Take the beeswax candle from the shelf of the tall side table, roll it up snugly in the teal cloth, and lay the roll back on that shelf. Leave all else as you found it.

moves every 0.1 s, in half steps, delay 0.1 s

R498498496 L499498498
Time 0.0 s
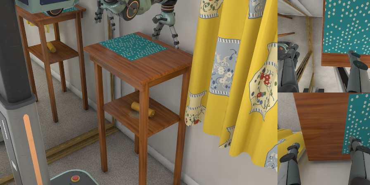C531 R534643605500600500436500577126t500425646i512574647m488574647e486582540 L456643667500600500564500423126t500575645i512426647m488426647e398602614

B495497500
B484490499
B471482498
B462476498
L495488482 B461475498
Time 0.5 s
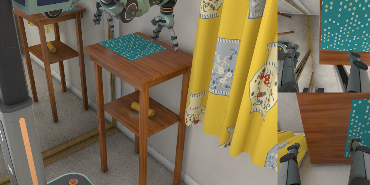C531 R532644597499600499437500577126t500425646i512574647m488574647e484582534 L454644660500600499564499423126t500575645i512426647m488426647e396602608

B469480498
B482489499
hold
hold
hold
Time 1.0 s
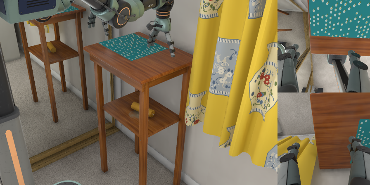C531 R527643581500600500437500578126t500425646i512574647m488574647e480581519 L450642644500600500563500423126t500575645i512426647m488426647e392601593

hold
hold
hold
hold
hold
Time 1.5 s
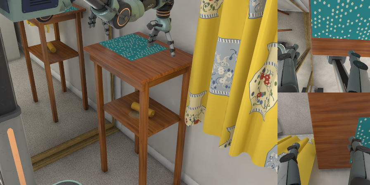C531 R527643582500600500437500578126t500425646i512574647m488574647e479582519 L450642645500600500563500423126t500575645i512426647m488426647e392602593

hold
hold
R507502476504514498500 L500502484502514495500t500494500i500506500m500506500
R515506449507532496500 L502506465503530489500t500488500i500512500m500512500
R524512421512548496500 L504510448504544482500t500488500i500512500m500512500
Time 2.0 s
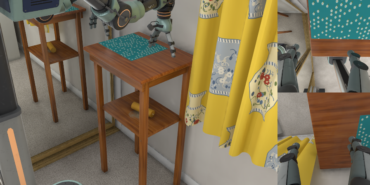C531 R529644581500600501442500581126t500425646i512574647m488574647e479583518 L450644645502600500558499419125t500572646i512430647m488430647e391602593

R530512411513556495500 L507510442505554479500t500490500i500511500m500511500
R525510407515560494500 L507510437507558476500t500493500i500511500m500511500
R517508409515562494500 L508506434509558475500t500495500i500511500m500511500
R504516407515560494500 L504502432511556474500t500495500i500510500m500510500
R496524404517562493500 L502500428511558474500t500494500i500504500m500504500
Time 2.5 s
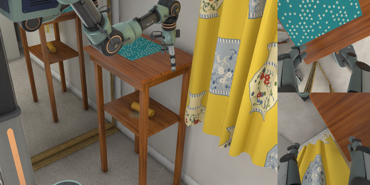C531 R535646562507599511483491598126t500425646i512574647m488574647e473600501 L453646631520598501519497402095t500558646i512446647m488446647e380609583

R485526401519560492500 L500498428513556473500t500493500i500504500m500504500
R477520399521558493500 L499498426514554472500t500499500i500502500m500502500
R471500395521556493500 L497500422519552472500t500491500i500511499m500511499
R466476398520554491500 L496500420521552471500t500497500i500501500m500501500
R459458402521550493500 L493500420524550469500t500498500i500501500m500501500
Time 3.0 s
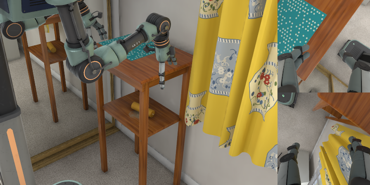C531 R531650534523595521538471588126t500425646i512574647m488574647e458612476 L454646611545589498466515407076t500549646i512456646m488456646e365612569

R451448413523542492500 L491500423526548468500t500500499i500496500m500496500
R444438421524538494500 L488500423529546466500
R439434433523532497500 L487498425531542465500
R447440449520526499500 L486496437527534470500
R459452461515520499500 L488498452523526476500
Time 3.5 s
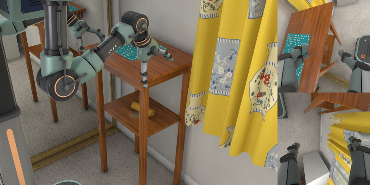C531 R518636514536588530563453562126t500425646i512574647m488574647e443613448 L452646591567574497443549434077t500548645i512454646m488454646e349610550

R475472479509510500500 L493498474513516486500
L498500492504506495500
hold
hold
E498499
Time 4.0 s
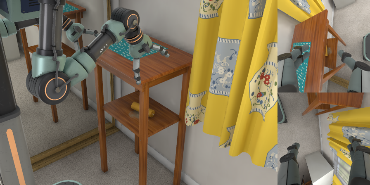C531 R513631510539586532567450555126t500425646i512574647m488574647e439610439 L451646586573568496441559444077t500548645i512453646m488453646e343607543

E482490
E456476
E433463
E429460
E448471
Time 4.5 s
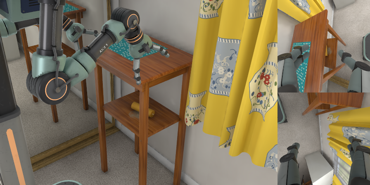C531 R513631510539587532567450555126t500425646i512574647m488574647e439610440 L451646586573569496441559444077t500548645i512453646m488453646e343607543

L499498498
hold
hold
hold
hold
hold
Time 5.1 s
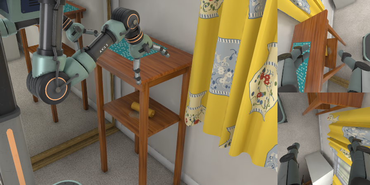C531 R513631510539587532567450555126t500425646i512574647m488574647e439610440 L451646586573569496441559444077t500548645i512453646m488453646e343607543

hold
R499502499 L500502500
R499508499e500510500 L500508500e500510500
R499518499e501520501 L499516499e500520500
R500524500e501530501 L499524499e500528500
R500530500e501534501 L499530499e500532500
R499538499e500540500 L500540500e500540500
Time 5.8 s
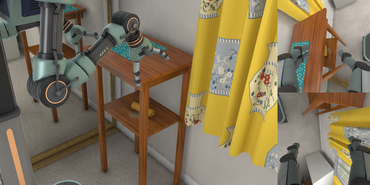C531 R513634510539587532567450555126t500425646i512574647m488574647e439613440 L451649586573569496441558444077t500548645i512453646m488453646e343610543

R499546499e499544499 L500546500e500544500
R499552499e496544499 L500552500e501546499
R500552500e496544499 L499552499e500544497
R500548500e497542500 L499546499e500542497
R499544499e499544501 L499544499e500544500
